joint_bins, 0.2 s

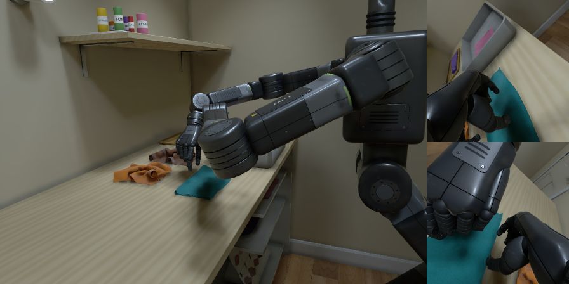R joints 81 17 -93 61 116 -57 -59, 542 -3 859, -1 0 -100, -2 100 0, 31, tips 15 15 124, 15 79 125, 7 44 74, -10 40 66, -21 39 59. L joints 63 30 -74 101 71 -57 -27, 444 -6 859, 19 0 -98, -3 100 0, 31, tips 15 -15 124, 15 -78 125, 7 -43 74, -10 -40 66, -21 -39 59. Torso joints 295. Base. Camera 84 926 1191, 37 -90 -24, -93 -38 -2

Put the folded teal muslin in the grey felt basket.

121 125 129 121 126 131 123 83 128 128 128 128 128 128 128 128 128 128 128 128 128 128 128 122 127 125 122 125 135 120 82 128 128 128 128 128 128 128 128 128 128 128 128 128 128 128 128 128 128 128
